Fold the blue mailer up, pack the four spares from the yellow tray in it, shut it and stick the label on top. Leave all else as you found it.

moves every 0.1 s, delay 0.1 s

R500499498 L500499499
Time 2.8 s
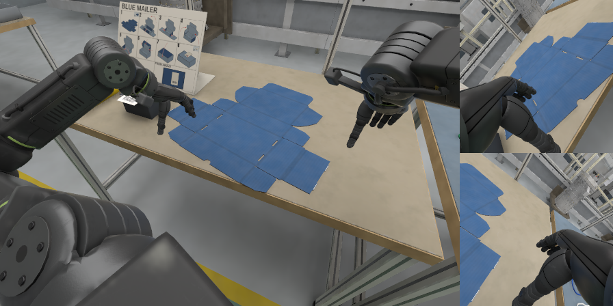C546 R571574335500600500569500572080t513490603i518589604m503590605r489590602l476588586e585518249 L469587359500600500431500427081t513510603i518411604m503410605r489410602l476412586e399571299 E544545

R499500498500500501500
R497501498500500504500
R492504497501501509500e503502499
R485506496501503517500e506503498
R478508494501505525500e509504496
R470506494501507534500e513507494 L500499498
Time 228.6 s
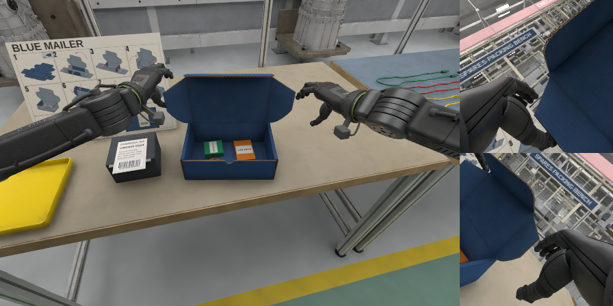C545 R552578369477581554464441573063t513501605i517578605m503577605r490578602l476579590e621557273 L461573378516571569484571431064t512499604i518423605m504423605r489423602l476421590e392565283 E500545

R463485522 L502495497
R463492502e479512523 L507496492
R468496490501501501500 L514498488499501500500
R474498488492497500500 L518498489491503500500t501499500
R478499493481493499500 L520499494481507500500
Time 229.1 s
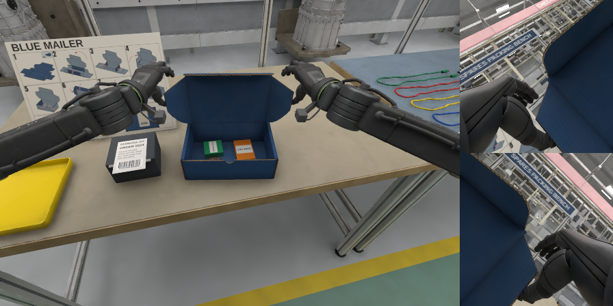C545 R540572379479571567479429567064t511501604i517578605m503577605r490578602l476579590e612565284 L463572376516571569484571431064t511499604i518423605m504423605r489423602l476421590e393565283 E500545

R480500501470487499500 L519500502470513499500
R482500506463483499500t502501500 L518500507463517498500t502499501
R482498507462480501500t503501500 L517499508462521496500
R482496505464478504500i501499500 L517497506464522493500t503498501
R481496501469477509500i502499500 L518496502469523489500
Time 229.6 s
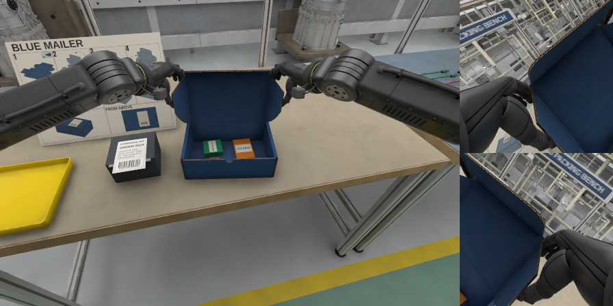C545 R533573379473590535467457584064t511501604i515578605m503577605r490578602l476579590e606552290 L469573377525590536472542414064t511499605i515423605m504423605r489423602l476421590e398554289 E500545

R480497498475477511500 L519498499475522487500t502496500i505502500m500501500
R480500496483482510500t503501501i507502501 L519500498484518490500t501489500i506505501m501503500
Ri503501500 Lt502481500i501509501m500505500
Ri503500500 L503497497497504497500t502485500i500506501m500503500
Ri501500500r500499500l500498501 Lt502492500i500504500m500504500r500509500l501509501
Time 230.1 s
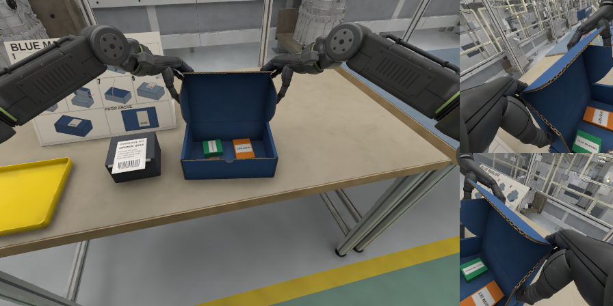C546 R527573377458591497449480584066t512499604i517578605m503577605r490578602l476579590e597551297 L475573376541591499455520413053t511493605i517428606m503426605r489423602l476421590e406553295 E500545

Rt501510501i500497501m500498500r500500499l500499500 Lt502497499i501503499m500504500r500511500l501511501
Rt501517500i499493500m500496499 Lt502499499r500510500
R500499500500500501500t501519500i499491501m500495500r500495500l500496501 L500500499500500499500m500503500r500505500l499504500
R499498502498497506500t502513500i499495500m500497500 L501498501498502493500t502492500i500505500m500503500
R497497503496494511500t502511499i499493500m500494500r500491500l500494500 L502497502496504488500t502492500i500504500
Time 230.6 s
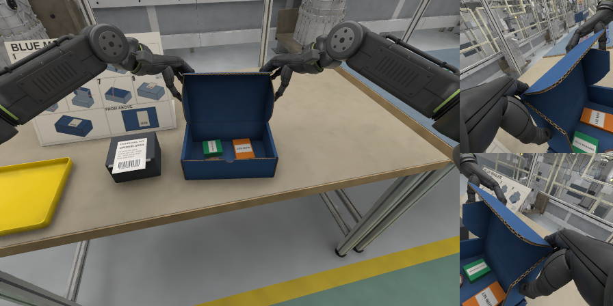C545 R527572377458590495448480583050t511510605i518573606m503574605r490577602l477575592e596552297 L475572376542591498454520413046t511490604i517431605m503431605r489434602l477432591e406553295 E500545

R496499498497494512500t502509498i500493499r500493500l500496499 L503499498497505488500i500505500m500503500r500503500l500503500
R496503492500495508500t502510498i500493499m500494499r500493500l500495499 L504502492501504492500m500503500r500505500l500505500
R497505485503497505500t502509498i501493499m500494499r500493500l499494499 L504505485504502496500t502496500
R499506480505498502500t501505499m500495500r500493500 L503506480506501498500t502497500i500501500
R500509476507499502500t501503500i501496500l500495500 L502510477507501499500t502498500i501500500e482505486
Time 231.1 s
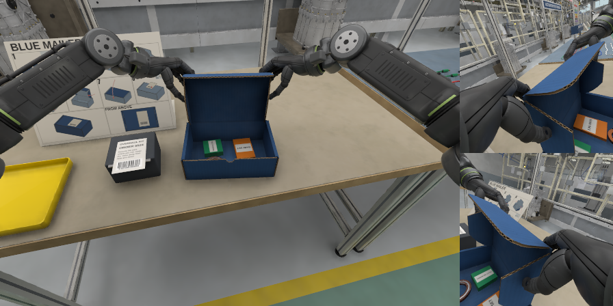C546 R526573376448585491446476580037t511516604i517566605m503566604r490565602l477566592e596556297 L476573374552585494452524415040t511488605i517435605m503435605r489439602l477437592e405557294 E500545

R500513474508499502500t501501500i501498500 L502513474508501499500m500499500e480508483
R500519472510499502500t501500500i500499500 L502519472510501499500t502499500i500499500e478510480
R501523471510499502500t501500500m500501500 L501522471511501498500
R501528471511499503500t501499500i500499500 L501527472511501498500
R501529473512500504500 L501528474511500497500
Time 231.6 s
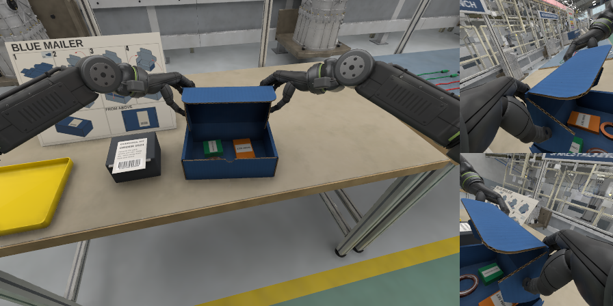C545 R526577368446584500446466577036t511515604i518566605m503563605r490560602l477561592e605561291 L477578366553585504452534419041t511488605i517434605m503435605r489439602l476438592e397560288 E500545

R501530477511500504500i500499500 L501528478511500497500
R501527482510500504500t501500500e514516482 L501526482511500497500
R500520488507500503500 L501519488
hold
L501504497502500499500t501499500
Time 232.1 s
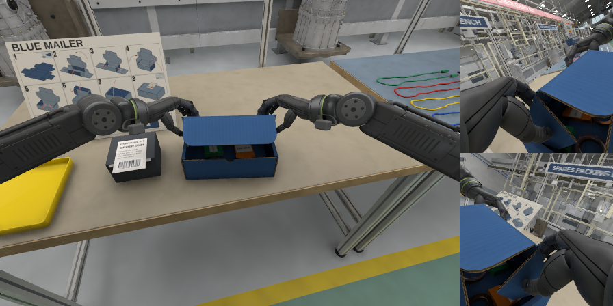C545 R527587361442581512448453571039t511514604i518566605m503564605r490560602l477561592e612567283 L477588359556581516453547425042t511489605i517433605m503435605r489439602l476438592e391566280 E500545

hold
Ri500499500r500499500 L500500499t502499500
Rt502500500
hold
hold
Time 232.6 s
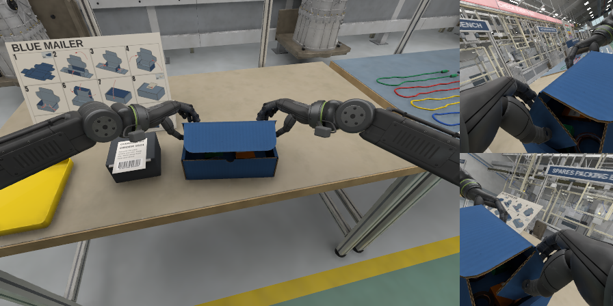C545 R527589360442580513448451570039t510513604i518566605m503564605r490560602l477561592e613568282 L477589358557581517454548426043t511489605i517433605m503435605r489439602l476438592e390567280 E500545

hold
R513497497r499500500
R525491494499501499500t501500500i500499500r499500500
R531482484495506494500t500499500i500501500m500501500r500501500l500501500
R529472471490511489500t500498500l500502500
R515466459484517485500t500497500i500503500m500504500r501504500l500504500
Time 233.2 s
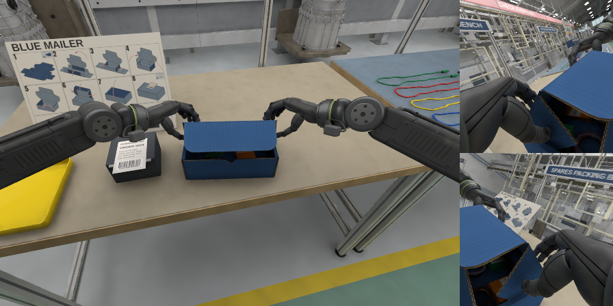C545 R532587359443581513448453571040t511512604i518566605m503564605r489560602l477561592e616566279 L477589358557581517454548426043t511489605i517433605m503435605r489439602l476438592e390567279 E500545

R501465454482521483500t501494500i500506500m500508500r500513500l500513500
R480472462485520485500
R464480474490515489500
R451489486 Lt501500500
R444496493497504497500e466487539
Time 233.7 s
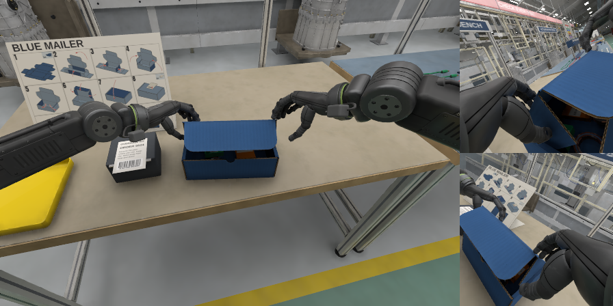C545 R532576345461592506460477589053t512507604i518573605m503572605r489573602l477575592e618553277 L477589358557581517454548426043t511489604i517433606m503434605r489439602l476438592e390567280 E500545

R442499497e463490539
R443501499
R450503502 Lt501499500
R458506506
R467508510
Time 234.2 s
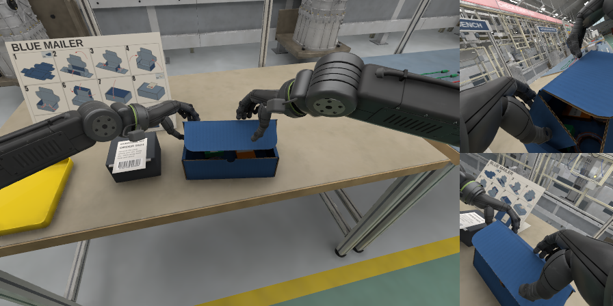C545 R511575343464593505462481591054t512506604i518573605m503573605r489573602l477575592e605549291 L477589358557581517454548426043t511489604i517433606m503434605r489439602l476438592e390567280 E500545

R474508512
R483506510
hold
hold
R500500499501500500500
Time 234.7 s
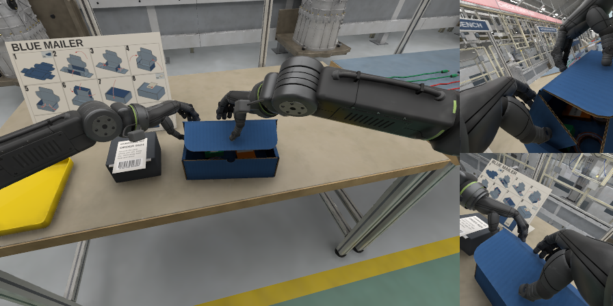C545 R501578347464593505462481591054t512506604i518573605m503573605r489573602l477575592e596550298 L477589358557581517454548426043t511489604i517433606m503434605r489439602l476438592e390567279 E500545

hold
hold
R503507501509498508500
R505514502516496515500 Lt501500500i500501500
R506520503520495517500t501500501 Lt500501500i500499500m500499500r500499500l500499500
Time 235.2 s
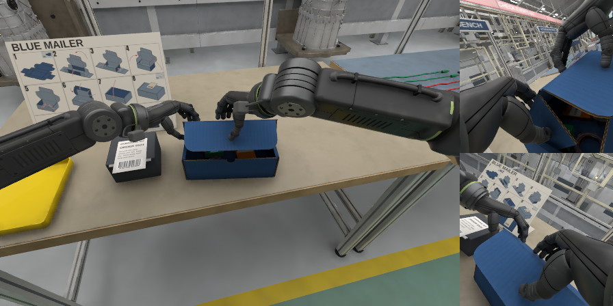C545 R500579348463593507462479590054t512506604i518573605m503573605r489573602l477575592e597551297 L477589358557581517454548426043t511489604i517433606m503434605r489439602l476438592e390567279 E500545

R505523504519495514500 Lt500502500i500498500m500498500r500498500l500498500
R502523505514497507500 Lt500502500i500497500m500497500r500497500l500497500
R500521507510500501500 Lt501502500i500497500m500497500r500497500l500497500
R499519508507502496500 Lt502501500
R499518507506504494500t498501500 L501499499t502500500
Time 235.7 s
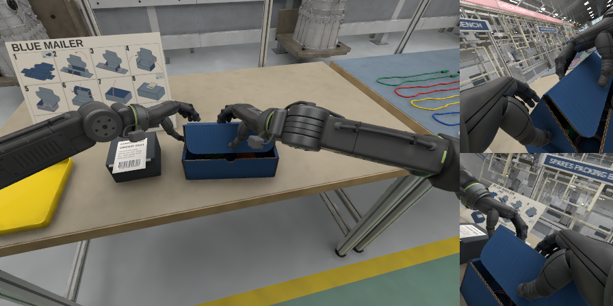C545 R501586350449583524463454581055t514505605i518573605m503573605r489573602l477575592e602565293 L477589358556581517454548426050t509493604i517430606m503432605r489437602l477435592e390567280 E500545

R500517503508503496500 Lt502500500m500499500r500499500l500499500
R500517498511502499500t497502500m501500501 Lt502499500
R501513496510500500500 Lt502499500
Lt502499500
Rt497502500 Lt502498501
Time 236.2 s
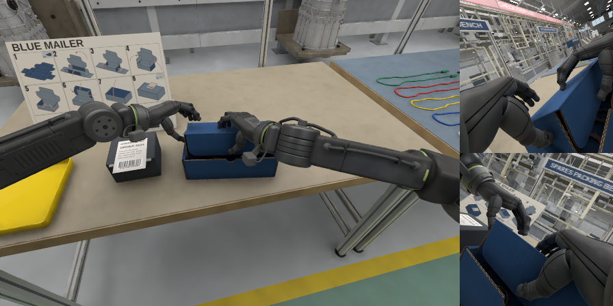C545 R501592352453582534463447577056t514505605i518574605m504574605r489573602l477575592e601571293 L477589358557581517454548426052t511494604i517429606m503430605r489435602l477434592e390567280 E500545

Rt498504500i499497500r500496500l500496500
Rt499508500i499495501m500497500r500495500l500495500
Lt502497500
Ri500495500r500499500
Lt502496500
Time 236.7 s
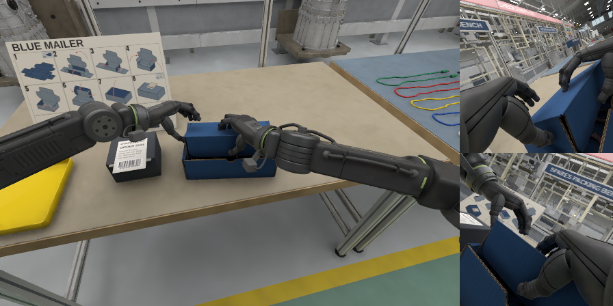C545 R501592351453581536463445575054t514507605i517573606m504573606r489571602l477570592e601573292 L477589358557581517454548426052t511495605i517429606m503430605r489435602l477434592e390567280 E500545

hold
R499499498497505494500t499503500i500497500m500498500e493489508 L498497498t502498500i500499500m500499500r500499500l500499500
R498494495490515478500t500501500i500499500m500499500 L491491496
R498490490483521466500t500499500i500501500m500501500r500501500l500501500 L480485494499499500500i500499500m500499500
R499488485478517465500t500499500i500502500m500502500r500502500l500502500e457441533 L467481492499499501500m500499500r500499500l500499500
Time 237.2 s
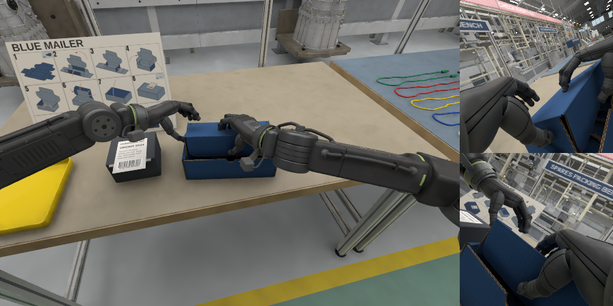C545 R501592351459584536464449578054t514506605i518573605m504573606r489571602l477570592e599570294 L476588358557581517454549426052t512493604i517429606m503430605r489434602l477433592e390567279 E500545

R501490482476510473500m500501500e466442521 L459478492499501505500t500501500m500498500r500493500l500494500e489494485
R502495481478504482500r500501500e478450511 L457477493497504515500l500493500e490483488
R502502483482501489500i499497501e486461505 L461476493495507525500m500499500e497476499
R502509487i499496501m500497500e491473502 L468476495493509532500
R502515491e496482500 L476478496492510537500
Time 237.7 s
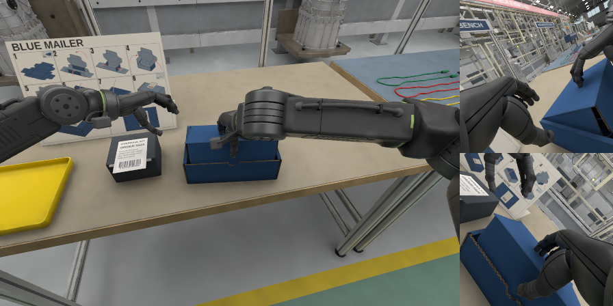C545 R502590345494599514465485592059t514505605i518577605m504577605r489573602l477572592e588550302 L462581356547587514447541426053t513494604i517428606m503428605r489428602l476426592e385562273 E500545

R502517493497500499500i500496500m500496500 L481480498491511539500
R502518494i500496500 L485482498492509536500
R501516495m500495500 L490487498495506525500
R501514497 L495492498497503514500
R501512498
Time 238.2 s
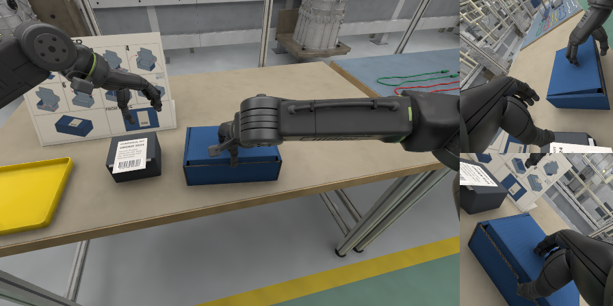C545 R502596342497600509464490593057t514505605i517574606m504576605r489573602l477572592e587547302 L453575354505600501427505432053t513494605i517428606m503428605r489427602l477426592e391551281 E500545

R501509498i500500501m500496500
R501506499i500501500
L501499499500500501500
hold
hold
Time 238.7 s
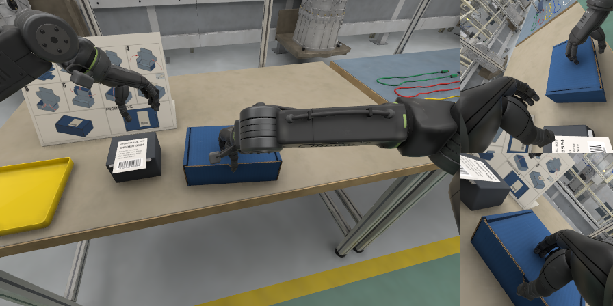C545 R502599342497600509464490593056t514505605i517573606m504575605r489573602l477572592e587549303 L452574354500600500426500432053t513494605i517428606m503428605r489427602l477426592e392550282 E500545

hold
Rm500497501
hold
L502500500
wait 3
R505476499t499501500m500496501r500498500l500498500 L509501497504496496500t500498500i500501500m500502500r500502500l500502500
R513452499t499506500i500494500m500492500r500493500l500493500 L516502496507492492500t500492500i500507500m500507500r500507500l500507500
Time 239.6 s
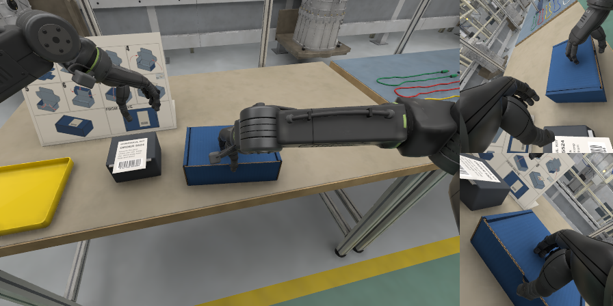C545 R502599342497600509464490593056t514505605i517574606m504575605r489573602l477572592e587549303 L452574354500600500427500432053t513494605i517428606m503428605r489427602l477426592e392550282 E500545

R534442499499498500500t499511500i500490500m500488500r500488500l500488500e531471479 L523502494509489488500i500508500m500508500r500508500l500507500
R556449497498496499500t499511500i500490500m500487499r500488500l500488500 L526502492511488486500i500502500m500501500r500505500
R575466497498495499500t500510500i500489500m500487500r500488500l500488500 L527502492511488485500t500499500i500502500m500501500
R586478498498494499500t500510500i500487500m500488500r500489500l500495500 L528503492511488485500t500496500i500504500m500505500r500504500l500504500
R591487498498494499500t500511500i500488500m500494500r500495500l500495500 L527503493511488485500i500505500m500505500
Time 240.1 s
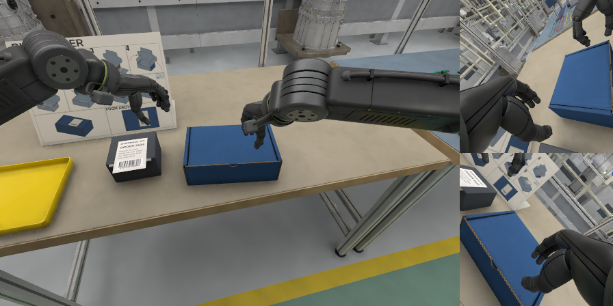C545 R519582342497600507461492592028t513518605i517560606m504557606r489557602l477556592e599541295 L461575353514598513439519423040t513486605i517434606m503434605r489435602l477433592e389553279 E500545

R592490498498493499500t500505499m500495499r500496500e557510440 L527503493511488485500t500499500i500501500m500501500
R592491498498493499500t500505499r500498500 L527503492511488485500t500494499i500504499m500501499
R593492498498494499500t500504499i500497499 L527504492511488485500t500499500i500501500m500501500
R593492498498494499500t500508498i500495498m500498499 L527504492511488485500t500497500i500503500
R593492498498494499500t500502500i500500499m499500500 L527504493511487485500t500501500i500499500
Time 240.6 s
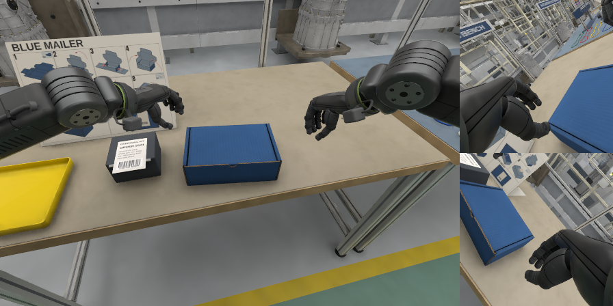C545 R553578342498600505453495588009t513528604i517549605m504550605r489551602l477552592e620545272 L471576351529591531458541419030t513481604i517439605m503438605r489438602l477437592e387557277 E500545

R592492498498494498500t500501500i500499500m500499500 L528504493511487485500e508525509
R592492498498494498500t500498501i500503501m500501501 L528503493512487484500e513528512
R592492498498493498500t500501500i501500500m501500500 L527503493512487484500
R587492498498494498500t500499500i500502500m500501500 L526503493511488485500
R564494498499495499500t500499500 L519501494508491489500
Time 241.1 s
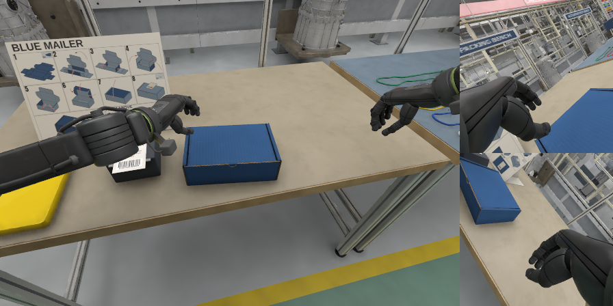C545 R589575341499600502446498584006t513530604i518549605m504550605r489551602l477552592e628550256 L482578350539578549481559421031t513482604i517439605m503439605r489439602l477437592e390567280 E500545

R537496498 L511501496505495493500
hold
hold
hold
hold
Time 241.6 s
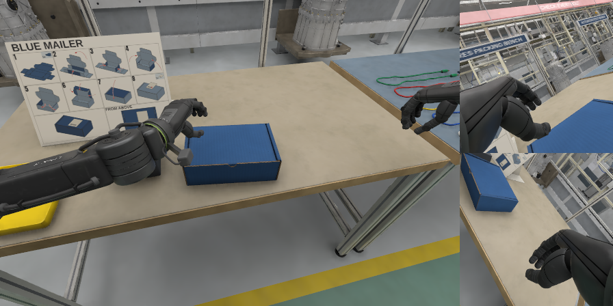C545 R601574341499600501443499582009t513529604i517550605m504550605r489551602l477552592e629551252 L486578349541572556491564424031t513482604i517439605m503439605r489439602l477437592e394573283 E500545

hold
hold
L498499499
L497499499
R499498499
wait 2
R499499499
